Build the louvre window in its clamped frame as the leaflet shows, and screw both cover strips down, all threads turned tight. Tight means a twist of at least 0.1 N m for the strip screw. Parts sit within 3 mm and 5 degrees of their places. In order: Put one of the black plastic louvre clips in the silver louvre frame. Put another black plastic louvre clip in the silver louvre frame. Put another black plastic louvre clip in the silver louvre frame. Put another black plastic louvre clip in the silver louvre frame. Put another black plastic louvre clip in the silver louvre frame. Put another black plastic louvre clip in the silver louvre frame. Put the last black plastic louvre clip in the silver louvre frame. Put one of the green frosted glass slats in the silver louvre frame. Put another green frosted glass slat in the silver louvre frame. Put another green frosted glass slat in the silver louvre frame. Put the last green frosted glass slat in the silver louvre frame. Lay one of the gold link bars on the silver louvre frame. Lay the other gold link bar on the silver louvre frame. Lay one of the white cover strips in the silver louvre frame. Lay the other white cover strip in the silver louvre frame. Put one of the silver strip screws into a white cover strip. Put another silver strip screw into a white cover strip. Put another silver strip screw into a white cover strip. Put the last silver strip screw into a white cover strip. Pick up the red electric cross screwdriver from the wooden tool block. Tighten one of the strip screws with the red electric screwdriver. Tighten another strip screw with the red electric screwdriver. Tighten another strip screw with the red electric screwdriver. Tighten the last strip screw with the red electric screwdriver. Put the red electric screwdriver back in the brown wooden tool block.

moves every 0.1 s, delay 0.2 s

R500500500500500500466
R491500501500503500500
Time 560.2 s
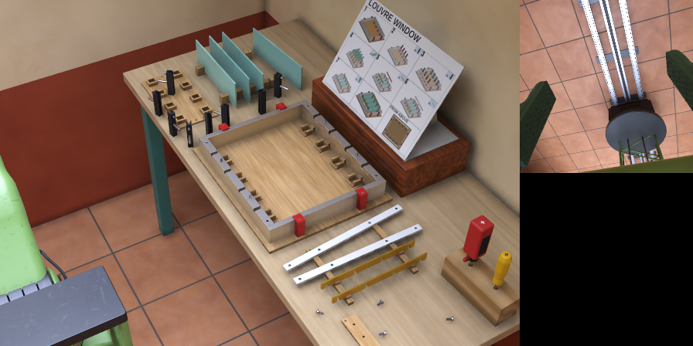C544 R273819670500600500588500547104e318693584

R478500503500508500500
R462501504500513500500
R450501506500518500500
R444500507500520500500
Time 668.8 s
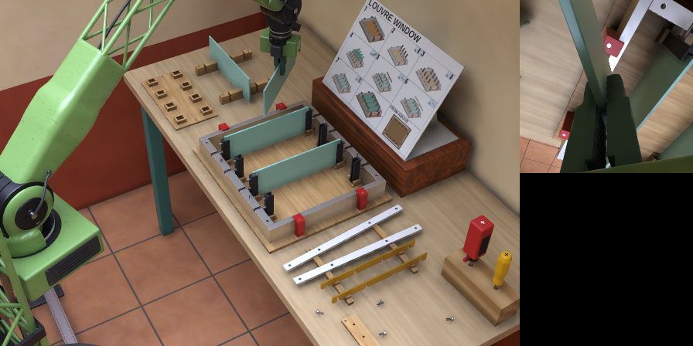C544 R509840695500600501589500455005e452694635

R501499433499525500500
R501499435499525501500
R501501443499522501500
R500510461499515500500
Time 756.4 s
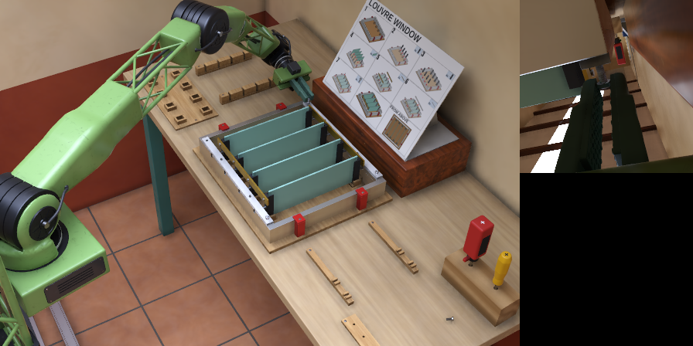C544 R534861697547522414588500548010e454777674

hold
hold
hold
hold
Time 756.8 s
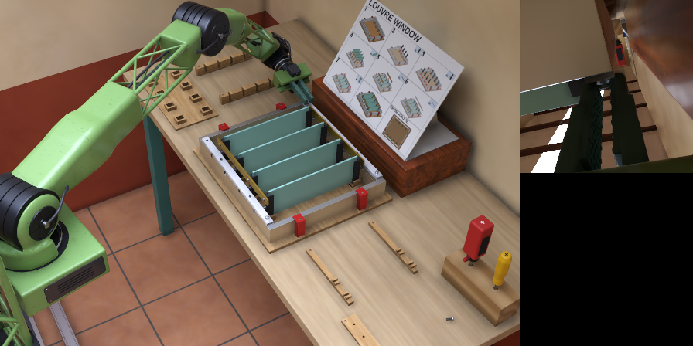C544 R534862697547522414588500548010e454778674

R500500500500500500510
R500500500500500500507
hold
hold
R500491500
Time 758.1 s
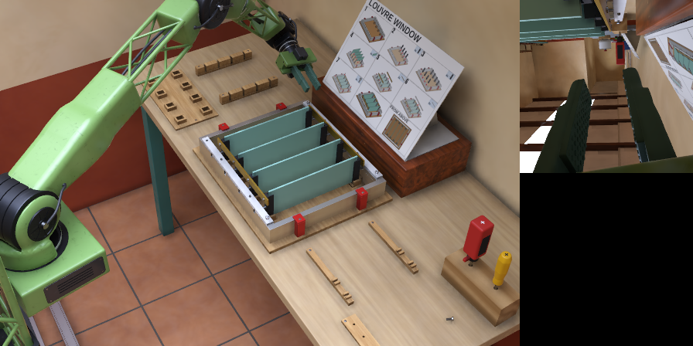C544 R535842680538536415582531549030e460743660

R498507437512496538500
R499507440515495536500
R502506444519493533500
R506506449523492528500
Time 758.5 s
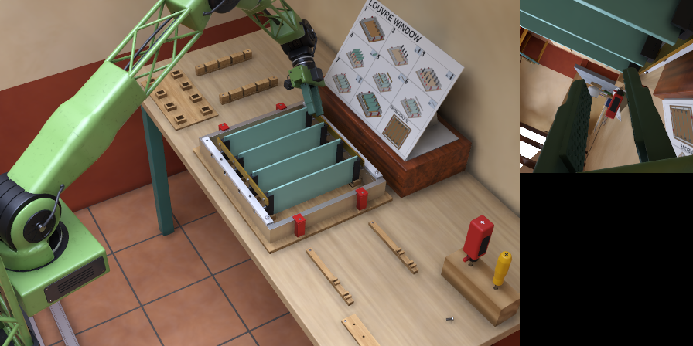C544 R534845652515562423550562560030e470721639

R511505454525492523500
R517504459526491519500
R527504462527490512500
R535503464527490506500
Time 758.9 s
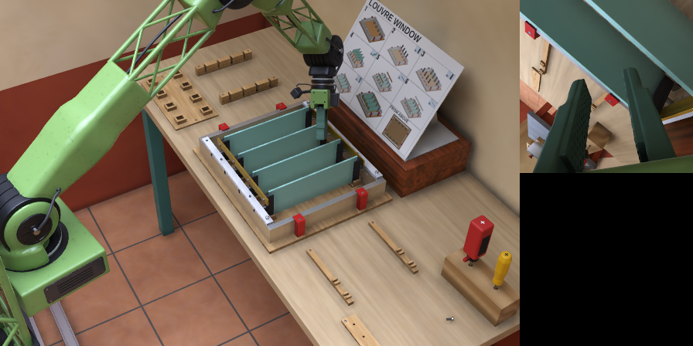C544 R538847630494586449517551584030e480706613

R542502465525490501500
R548502464523490497500
R545501468518492494500
R535500476513495494500
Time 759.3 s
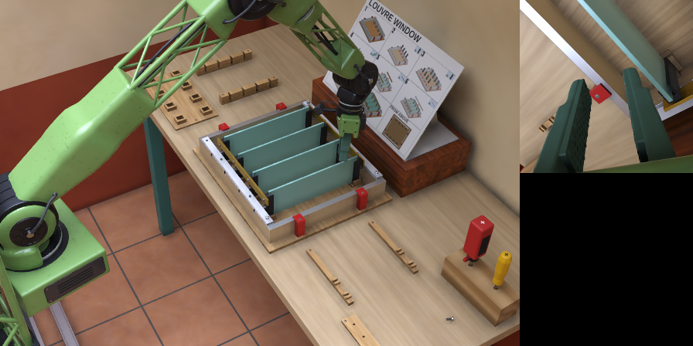C544 R553848614492598484500517599030e489700588

R521500487508497496500
hold
R502501500
hold
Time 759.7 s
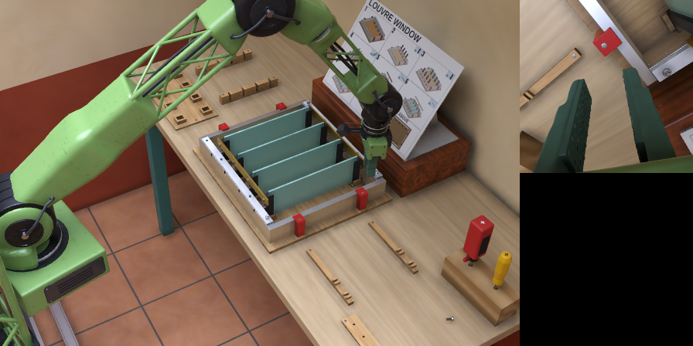C544 R566848605500600500493500600030e493700578

hold
B500497499
B498489497
B496478493
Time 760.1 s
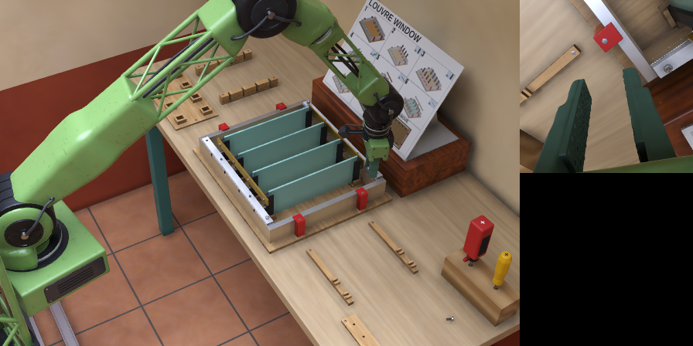C544 R566848605500600500493500600030e493700578

B495466490
B493457488
B492450486
B492444484
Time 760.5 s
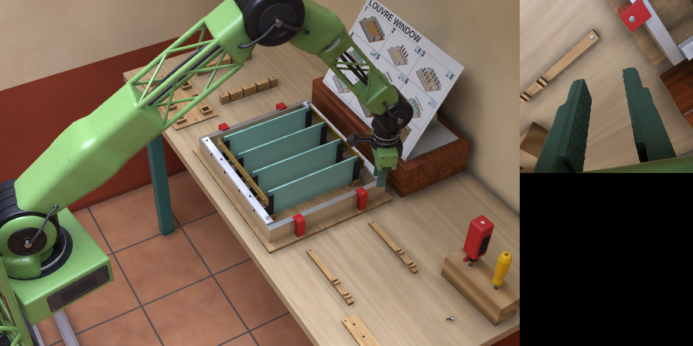C544 R574849590500600500495500600030e501700562

B492440483
B492439483
B493441483
B495444484
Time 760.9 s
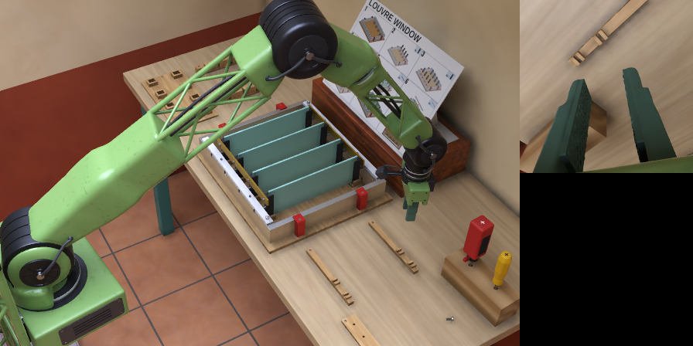C544 R587849561500600500500500600030e513700540

B496449485
B497456487
B498465490
B499475493
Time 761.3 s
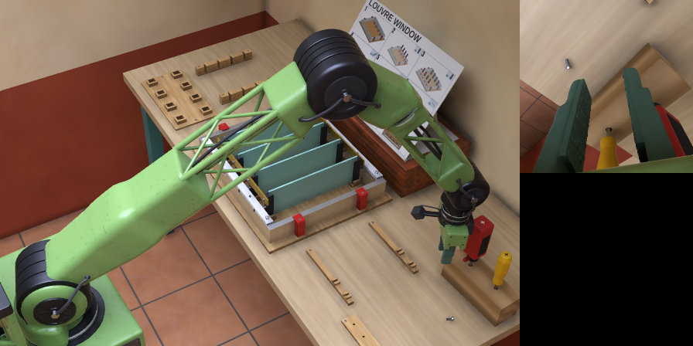C544 R604848525500600500505500600030e529700504

B500487496
hold
hold
hold
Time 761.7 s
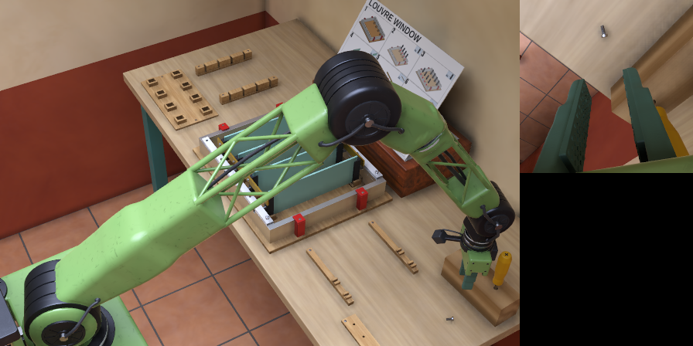C544 R610849512500600500507500600030e533700496

hold
hold
hold
R500517500
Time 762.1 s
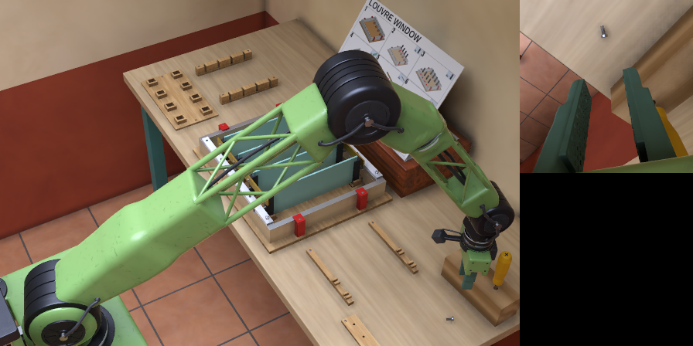C544 R609848513500600500507500600030e533700497

R500534500
R501546499
R500547499
R500543499
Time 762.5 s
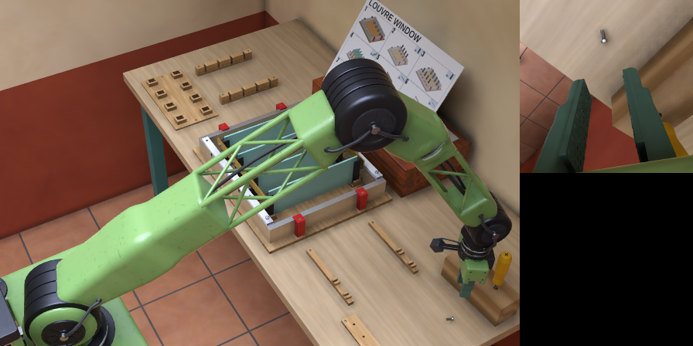C544 R609861513500600500507500600030e538708498

R500534500
R500518500
hold
hold
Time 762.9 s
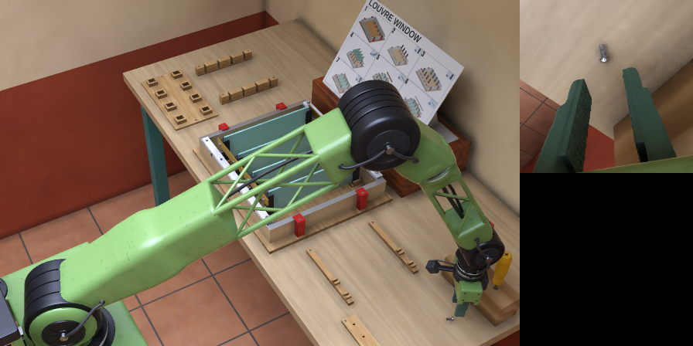C544 R609875512500600500507500600030e544718499

hold
R500510500500501500489
R500519500500502500500
R501520500
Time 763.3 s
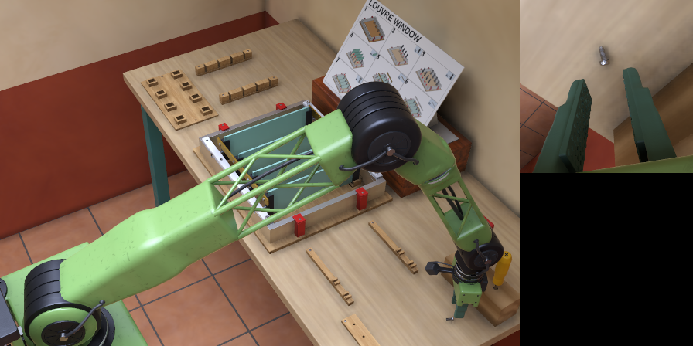C544 R609877512500600500508500600027e545719499

R500516500
R500514500
R500513500500500500481
R500508500
